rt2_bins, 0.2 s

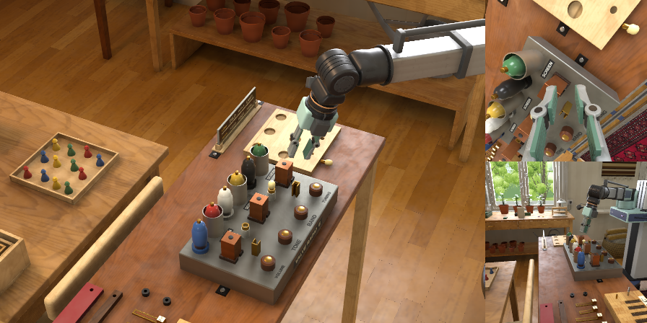R 628 568 127, 29 6 -96, -78 -56 -27, 24. Base. Camera 142 1767 1204, 35 -67 -65, -89 -46 -1

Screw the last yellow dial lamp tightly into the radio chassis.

0 124 114 124 115 110 166 191 128 128 128
